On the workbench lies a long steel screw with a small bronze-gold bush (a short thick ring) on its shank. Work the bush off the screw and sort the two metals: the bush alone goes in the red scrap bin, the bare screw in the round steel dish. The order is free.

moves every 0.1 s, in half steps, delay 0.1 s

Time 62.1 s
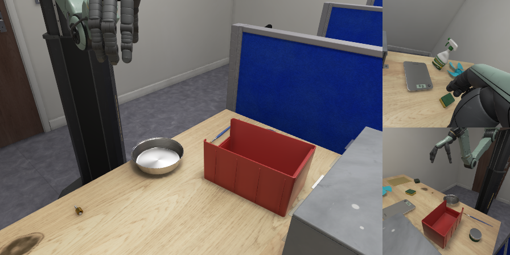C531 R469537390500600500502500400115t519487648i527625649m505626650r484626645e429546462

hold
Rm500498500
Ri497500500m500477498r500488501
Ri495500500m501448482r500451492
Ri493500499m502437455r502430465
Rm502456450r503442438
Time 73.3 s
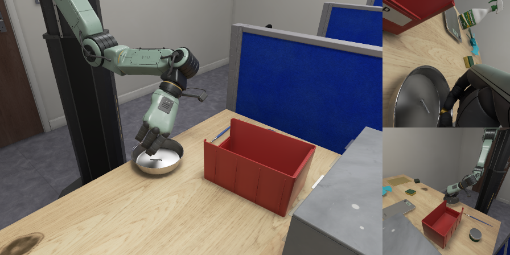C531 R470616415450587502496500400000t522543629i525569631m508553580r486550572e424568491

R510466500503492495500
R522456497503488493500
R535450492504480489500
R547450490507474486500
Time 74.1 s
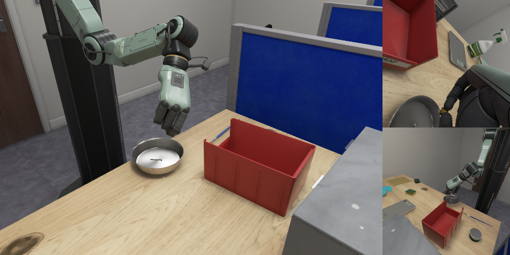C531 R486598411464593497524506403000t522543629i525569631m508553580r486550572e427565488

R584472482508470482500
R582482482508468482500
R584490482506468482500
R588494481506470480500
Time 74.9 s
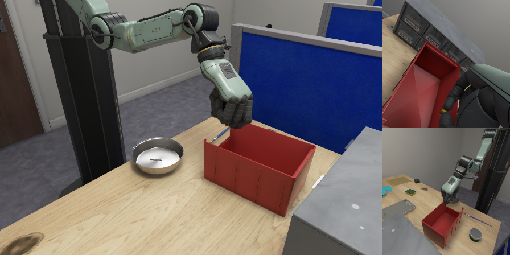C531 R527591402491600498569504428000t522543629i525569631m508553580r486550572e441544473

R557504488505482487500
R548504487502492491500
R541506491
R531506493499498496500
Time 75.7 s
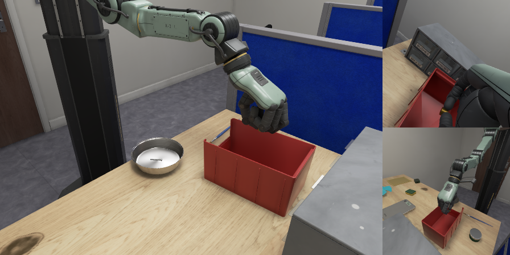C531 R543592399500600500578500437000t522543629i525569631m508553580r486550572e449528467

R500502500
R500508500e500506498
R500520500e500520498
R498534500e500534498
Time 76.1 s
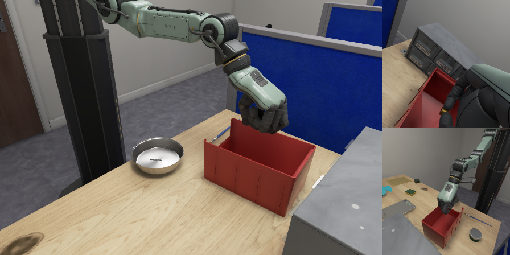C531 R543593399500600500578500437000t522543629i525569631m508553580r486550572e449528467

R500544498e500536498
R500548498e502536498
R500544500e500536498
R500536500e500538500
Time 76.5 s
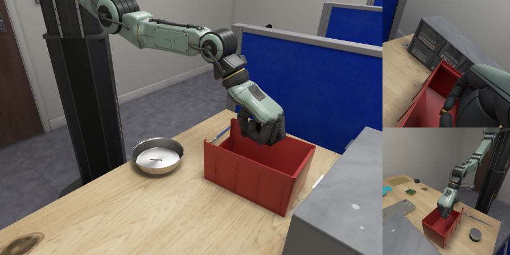C531 R543604399500600500578500437000t522543629i525569631m508553580r486550572e449538466

R500534500e500540500
R498536500e500540500
R498536500e500538500
R500536500e500536498
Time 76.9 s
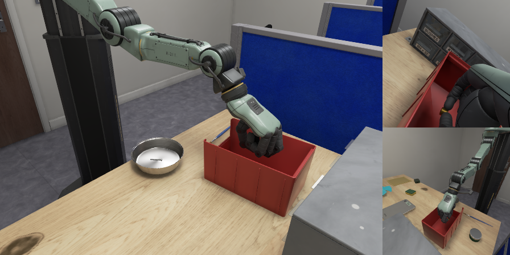C531 R543611399500600500578500437000t522543629i525569631m508553580r486550572e449545466

R500538500e500536498
R500536500e500538500
R500536500e500540500
R500538500e500540500
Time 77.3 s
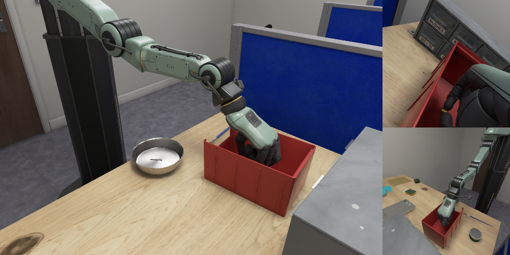C531 R543619399500600500578500437000t522543629i525569631m508553580r486550572e449553466

R500536500e500540500
R500526500e498542500
R498514500e498530500
hold
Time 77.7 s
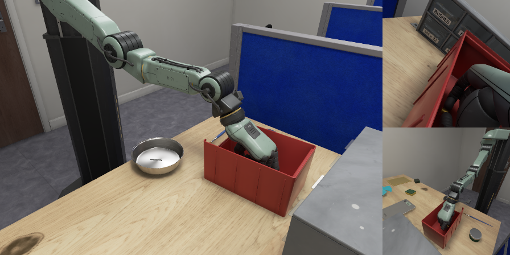C531 R543627399500600500578500437000t522543629i525569631m508553580r486550572e449562467

hold
hold
hold
Rt501503499i500498499
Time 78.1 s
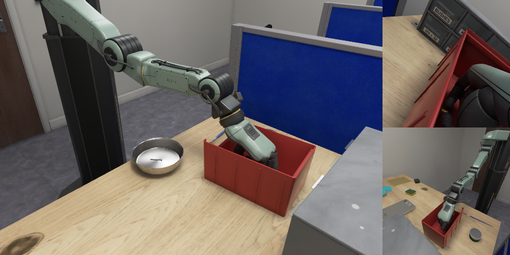C531 R543627399500600500578500437000t522543629i525569631m508553580r486550572e449563467

R500502500t501501499i500499499
R500502502t500499500i501500500
R500502502i500501500
R500502500
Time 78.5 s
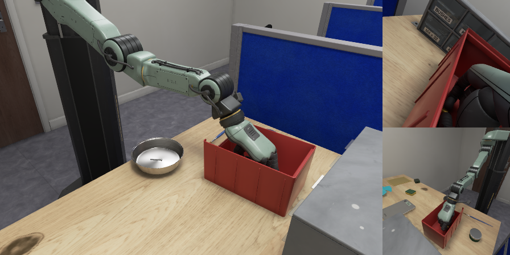C531 R543628399500600500578500437000t522542629i525569631m508553580r486550572e449563467

R500496500t500499500i500502500
R500484500t500496500i499504500m500500503r500499503
R498466500t500493500i499507500m500500506r500499505
R498450500t500490501i498509500m500500507r500499506
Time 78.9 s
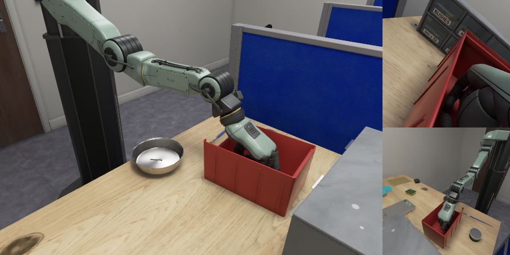C531 R543625399500600500578500437003t522540629i525572631m508552582r486549573e448563467

R500426500t500489500i499510499m500500505r500500504
R500404500t500490500i499511500m500500503r500500503
R500394500t499489502i498511501
R498394500t496489508i497511507
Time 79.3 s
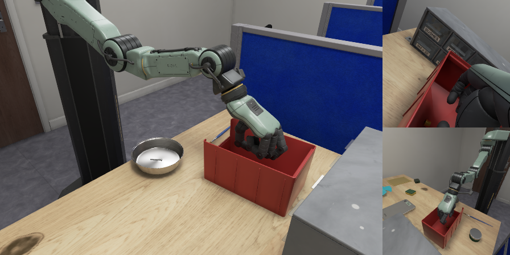C531 R543607399500600499578499437023t522527629i523586631m508552589r486549579e449563467

R493394506t496489513i497507510
R486398511t498493511i498507511
R474416522t499497506
R460434533t499501501
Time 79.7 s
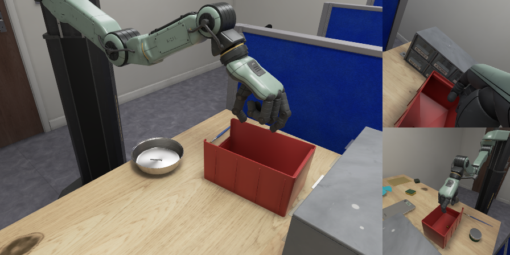C531 R540583402501600499578499437042t519514643i519598644m508552589r486549579e450559466

R457450536
R462460533t501499500
R474476522
R490490510
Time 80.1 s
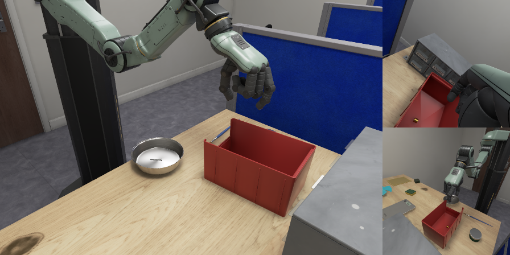C531 R532574408501600499578499437041t519515643i519598644m508552589r486549579e448564467

hold
hold
hold
hold
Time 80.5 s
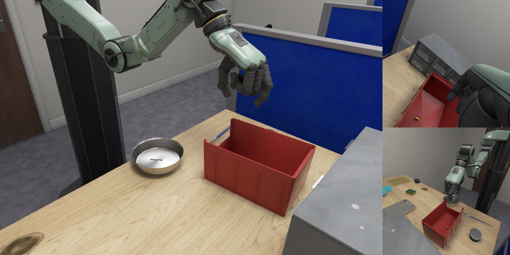C531 R532574409500600500578500437042t519514643i519598644m508552589r486549579e448564467

hold
hold
hold
hold
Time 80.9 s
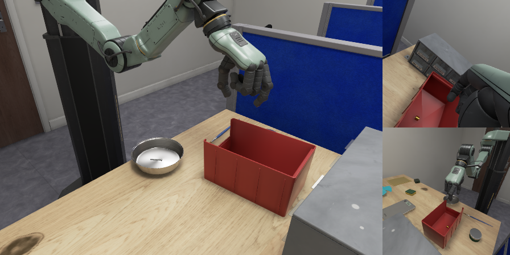C531 R532574409500600500578500437042t519514643i519598644m508552589r486549579e448564467

hold
hold
hold
hold
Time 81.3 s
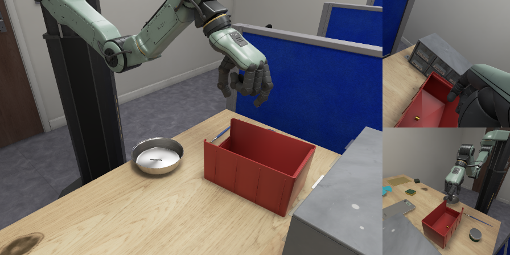C531 R532574409500600500578500437042t519514643i519598644m508552589r486549579e448564467

done
